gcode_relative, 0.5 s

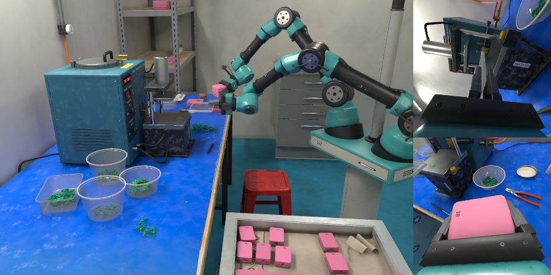R 441 -683 207, 91 -6 -42, -6 -100 1, 81. L 595 -458 214, 85 -53 0, 0 0 -100, 8. Camera 1346 1050 710, -40 -84 -37, -90 44 -2

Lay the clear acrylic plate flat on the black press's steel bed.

T1 G91 G1 X0.0 Y0.0 Z0.0 A0.0 B0.0 C0.0 S76.0
T2 G91 G1 X48.7 Y-20.9 Z-20.9 A-0.1 B-0.1 C-0.2 S0.0
